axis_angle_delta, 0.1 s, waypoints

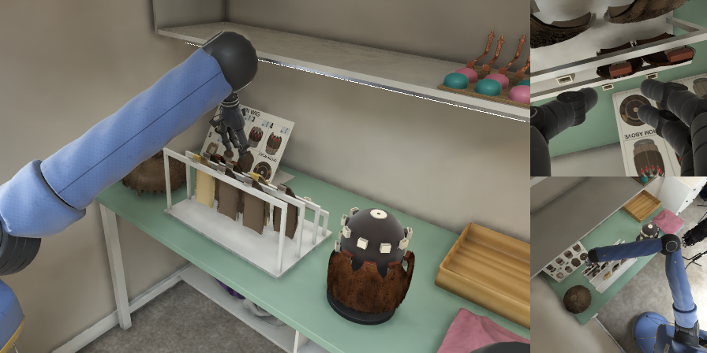R 848 -560 236, 22 -9 -97, 74 66 11, 44, tips 0 -34 177, 15 32 178, -15 32 178. Base. Camera -482 -799 850, 88 9 -47, 12 -99 5

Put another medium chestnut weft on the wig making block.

position: 0.4 0.4 -0.1; rotation: 0.26 -0.95 -0.17 0.5; gripper: 4.4; thumb: 0.0 0.0 0.0; index: 0.0 0.0 0.0; middle: 0.0 -0.1 0.0
base: 0.0 0.0 0.0
